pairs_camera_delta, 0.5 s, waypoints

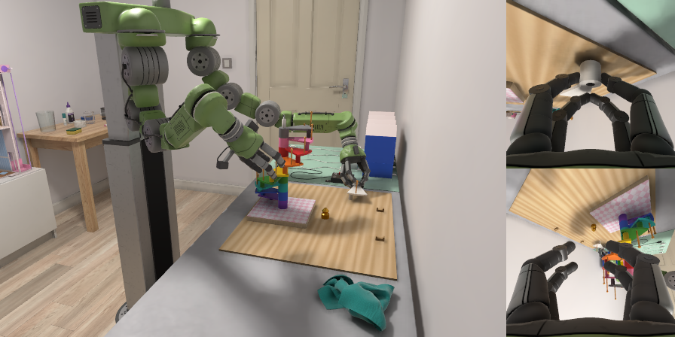R 42 -5 959, 58 53 61, -58 -24 77, 44, tips 18 -30 147, 18 30 146, -18 29 146, -18 -30 147. L 390 57 1346, 11 94 -33, 99 -7 14, 23, tips 18 19 146, 18 -20 145, -18 -5 146, -18 4 146. Base. Camera 1310, -1 -95 -31

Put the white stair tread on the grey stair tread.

R: position x=+0 y=+0 z=+0 grip=-1 thumb thumb_x=+0 thumb_y=+0 thumb_z=+0 index index_x=+0 index_y=+0 index_z=+0 middle middle_x=+0 middle_y=+0 middle_z=+0 ring ring_x=+0 ring_y=+0 ring_z=+0 | L: position x=-15 y=-37 z=-14 rotation rx=+0.0 ry=-15.6 rz=-5.1 grip=-15 thumb thumb_x=+0 thumb_y=-21 thumb_z=-9 index index_x=+0 index_y=+31 index_z=-14 middle middle_x=+0 middle_y=+32 middle_z=-21 ring ring_x=+0 ring_y=-32 ring_z=-21 | base forward=+0 left=+0 turn_left=+0.0
